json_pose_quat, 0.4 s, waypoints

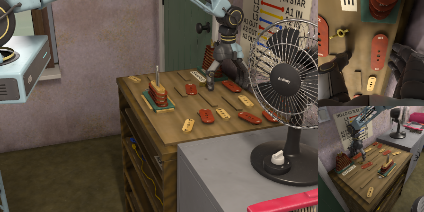R 815 464 36, 2 1 -100, 97 23 2, 111, tips 0 -68 176, 30 67 178, 0 67 179, -30 67 178. Camera 443 -1026 642, 6 90 -42, 100 -7 -1
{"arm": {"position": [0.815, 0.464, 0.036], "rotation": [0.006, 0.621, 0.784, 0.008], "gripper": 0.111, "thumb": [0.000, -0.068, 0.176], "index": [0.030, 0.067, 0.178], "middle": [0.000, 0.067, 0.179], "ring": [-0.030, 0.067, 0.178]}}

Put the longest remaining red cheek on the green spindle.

{"arm": {"position": [0.815, 0.464, 0.035], "rotation": [0.009, 0.621, 0.784, 0.011], "gripper": 0.080, "thumb": [0.000, -0.045, 0.176], "index": [0.030, 0.053, 0.178], "middle": [0.000, 0.055, 0.179], "ring": [-0.030, 0.054, 0.179]}}
